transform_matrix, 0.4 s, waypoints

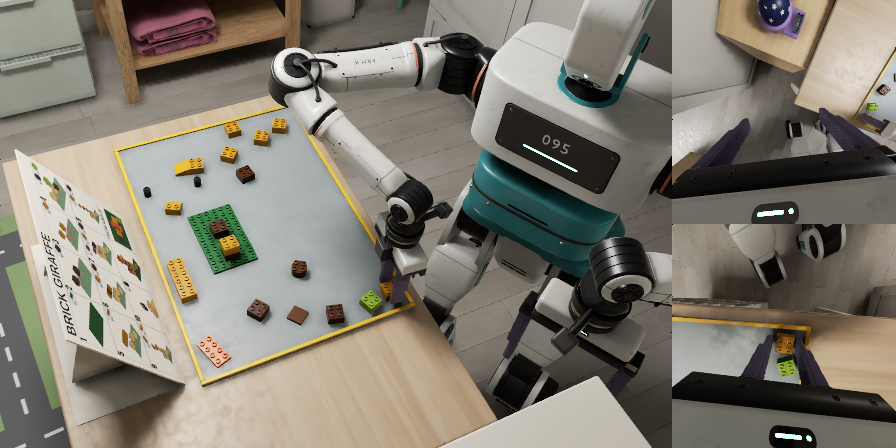R 327 -159 28, 0 -1 -100, 55 83 -1, 42. L 475 180 284, 0 0 -100, 0 -100 0, 128. Base. Camera 1082 162 1193, -54 -33 -77, -58 81 6
right matrix: -0.834 0.551 -0.003 0.327 0.551 0.834 -0.009 -0.159 -0.003 -0.009 -1.000 0.028; gripper: 0.042
left matrix: 1.000 0.001 0.000 0.475 0.001 -1.000 -0.001 0.180 0.000 0.001 -1.000 0.284; gripper: 0.128
base: 0.000 0.000 0.000

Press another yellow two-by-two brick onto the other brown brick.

right matrix: -0.834 0.551 -0.001 0.326 0.551 0.834 -0.008 -0.159 -0.004 -0.007 -1.000 0.026; gripper: 0.020
base: 0.000 0.000 0.001
